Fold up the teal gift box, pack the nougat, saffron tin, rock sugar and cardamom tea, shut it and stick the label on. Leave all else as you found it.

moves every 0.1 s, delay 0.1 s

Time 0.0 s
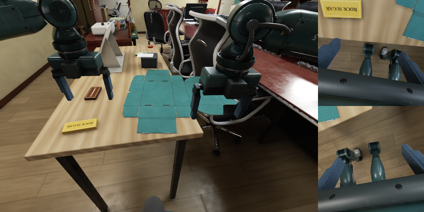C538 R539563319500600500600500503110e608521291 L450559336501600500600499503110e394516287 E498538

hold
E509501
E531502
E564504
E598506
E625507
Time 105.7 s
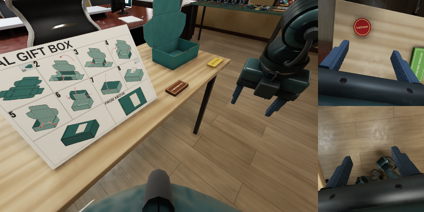C543 R564566318512598517582500443074e623519273 L332571336479596521569500572080e369532256 E500544

L485533498
L493515500e501499503
L498505500
hold
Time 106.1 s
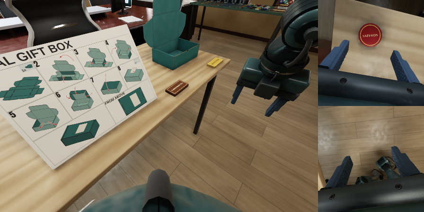C543 R564566318512598517582499443074e623519273 L326583335480596519568500574080e369533257 E500544

hold
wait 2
L500500499
hold
hold
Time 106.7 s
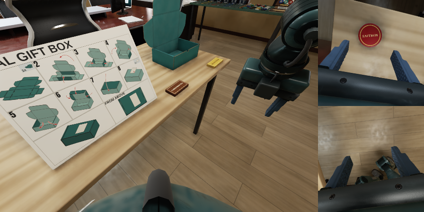C543 R564566318512598517582499443074e623519273 L326583335480596519568500574080e369533257 E500544

hold
L497508502
L493517504
L490525506
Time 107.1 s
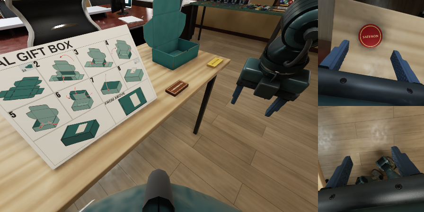C543 R563566318512598517582500443074e623519273 L325586336480596519568500574080e369533258 E500544

L489527507
L491523506
L493517504
L496509502
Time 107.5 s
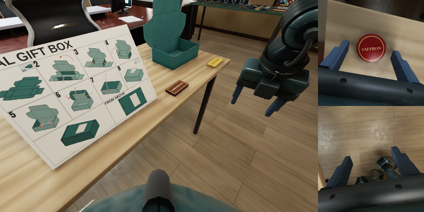C543 R563566318512598517582499443074e623519273 L321596338480596519568500574080e371536264 E500544

hold
hold
L500500500500500500467
L500500500
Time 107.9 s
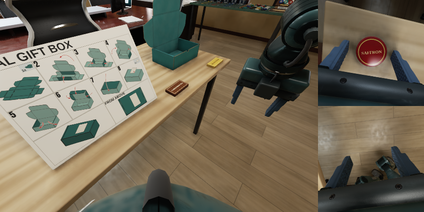C543 R564566318512598517582500443074e623519273 L321597339480596519568500574078e372536265 E500544

hold
hold
hold
hold
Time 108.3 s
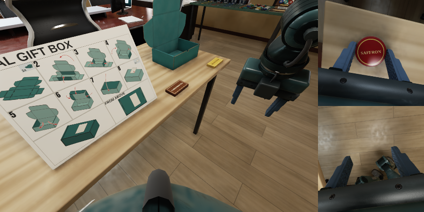C543 R564566318512598517582499443074e623519273 L321597339480596519568500574054e372536265 E500544

hold
L500500500500500500492
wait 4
L504487498
L509474498
L522472505500499500500
L534480514499498500500
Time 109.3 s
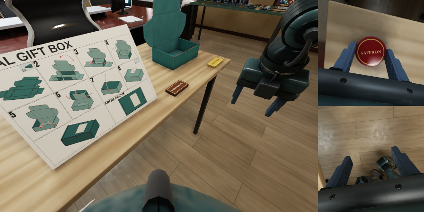C543 R564566318512598517582500443074e623520273 L323590338480596519568500574054e370534262 E500544

L541489520499497500500e503492504
L543495523500497500500e504493511
L544499524e506493512
L545500524500498500500
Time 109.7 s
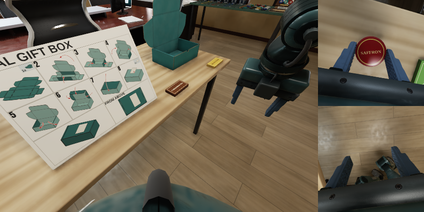C543 R563567318512598517582499443074e623520273 L341586347479596518565500576054e372531265 E500544

L544499523500497500500
L543498523
L536499519500498499500
L528499515
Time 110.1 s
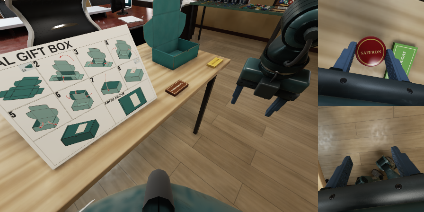C543 R564566318512598517582499443074e623519273 L359585356478596517562501578054e376529273 E500544

L515500508
hold
L500500500
hold
